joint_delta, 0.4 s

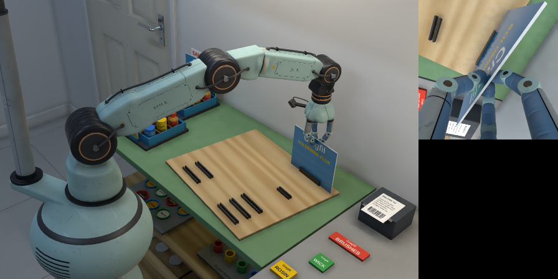R joints 40 63 40 3 74 -11, 537 -448 160, 1 -1 -100, 87 -49 1, 5, tips 0 -12 148, 10 6 147, -7 5 148. Torso joints 323. Base. Camera -823 -794 1064, 73 40 -55, 48 -88 0

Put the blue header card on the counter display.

R500500500500500500499t500518490i481488487m519488485 B500500500
